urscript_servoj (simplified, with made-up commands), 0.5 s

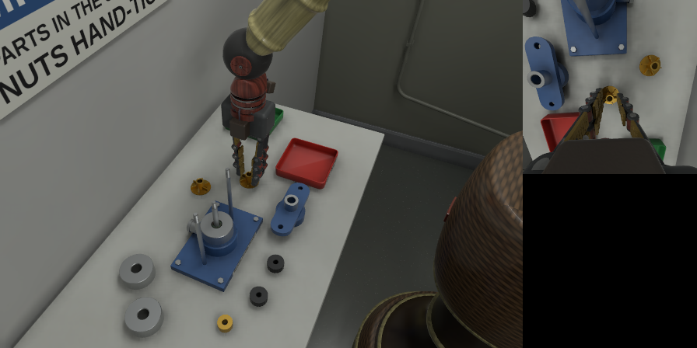R joints -21 25 35 83 0 37 -80, 593 214 38, 1 1 -100, 98 18 1, 28. Torso joints 261. Camera 229 692 670, 39 -56 -73, -82 -57 0
servoj([-0.3597, 0.4297, 0.6145, 1.4414, 0.0084, 0.6389, -1.3966])
rq_move(200)
set_torso([0.261])

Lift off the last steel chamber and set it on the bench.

servoj([-0.3681, 0.3031, 0.5425, 1.4763, 0.0046, 0.8017, -1.3848])
rq_move(114)
